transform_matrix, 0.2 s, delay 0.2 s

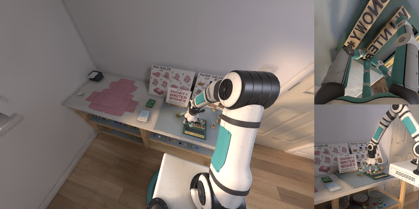R 505 79 46, 2 -8 -100, -96 28 -4, 18, tips 0 -17 145, 96 -31 142, 9 15 145, -10 14 145, -96 -31 142. Base. Camera 14 210 828, 59 19 -78, 30 -95 0
matrix: -0.285 -0.958 0.022 0.505 -0.956 0.283 -0.076 0.079 0.067 -0.043 -0.997 0.046; gripper: 0.018; thumb: 0.000 -0.017 0.145; index: 0.096 -0.031 0.142; middle: 0.009 0.015 0.145; ring: -0.010 0.014 0.145; little: -0.096 -0.031 0.142
base: 0.000 0.000 0.000

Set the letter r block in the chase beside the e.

matrix: -0.282 -0.959 0.006 0.505 -0.956 0.280 -0.090 0.075 0.084 -0.031 -0.996 0.040; gripper: 0.023; thumb: 0.000 -0.019 0.145; middle: 0.012 0.016 0.145; ring: -0.011 0.016 0.145; little: -0.095 -0.031 0.142
